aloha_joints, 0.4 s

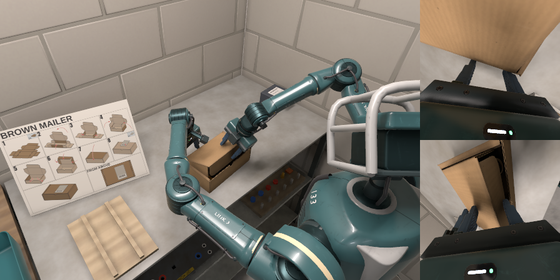R joints 126 20 -120 103 -80 53 -14, 499 -29 108, 38 16 -91, -92 -1 -39, 56. L joints 94 14 -89 53 -81 82 44, 617 64 66, 8 -22 -97, -8 97 -23, 60. Torso joints 312. Base. Camera -18 516 825, 56 -49 -67, -66 -75 0
[1.639, 0.240, -1.558, 0.918, -1.412, 1.429, 0.770, 0.55, 2.198, 0.350, -2.102, 1.796, -1.400, 0.932, -0.250, 0.51, 0.312, 0.000, 0.000, 0.000]

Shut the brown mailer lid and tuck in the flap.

[1.638, 0.242, -1.558, 0.924, -1.412, 1.428, 0.775, 0.55, 2.195, 0.323, -2.087, 1.794, -1.337, 0.998, -0.274, 0.65, 0.312, 0.000, 0.000, 0.000]
